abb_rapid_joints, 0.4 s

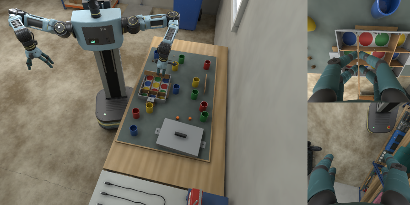R joints 48 111 -27 131 -64 97 120, 296 -370 232, 0 0 -100, 0 100 0, 112, tips 19 -66 131, 19 66 131, -19 66 131, -19 -66 131. L joints 66 98 -66 122 -83 88 6, 347 394 112, -3 -7 -100, 95 -33 0, 0, tips 19 6 131, 19 -8 131, -19 -7 131, -19 7 130. Torso joints 687. Base. Camera 1359 204 1135, -60 8 -80, 13 99 1
T_ROB_R: MoveAbsJ [48.2,111.2,-27.2,131.3,-64.1,97.3,119.6], vmax, fine, tool0;
T_ROB_R: g_MoveTo 111.7;
T_ROB_R: Set_thumb [18.6,-65.8,131.2];
T_ROB_R: Set_index [18.6,65.7,131.2];
T_ROB_R: Set_middle [-18.6,65.7,131.2];
T_ROB_R: Set_ring [-18.6,-65.7,131.2];
T_ROB_L: MoveAbsJ [65.7,97.9,-66.0,122.1,-83.0,87.8,5.7], vmax, fine, tool0;
T_ROB_L: g_MoveTo 0.0;
T_ROB_L: Set_thumb [18.9,5.8,131.2];
T_ROB_L: Set_index [18.6,-7.6,131.2];
T_ROB_L: Set_middle [-18.6,-6.8,130.6];
T_ROB_L: Set_ring [-18.6,6.8,130.4];
Set_torso [687.0];
Set_base [0.0,0.0,0.0];

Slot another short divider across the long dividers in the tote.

T_ROB_L: MoveAbsJ [65.2,98.7,-66.6,122.2,-83.4,86.9,3.0], vmax, fine, tool0;
T_ROB_L: Set_thumb [18.9,-6.2,125.7];
T_ROB_L: Set_index [18.6,12.5,120.4];
T_ROB_L: Set_middle [-18.6,10.6,120.5];
T_ROB_L: Set_ring [-18.6,-10.2,121.1];
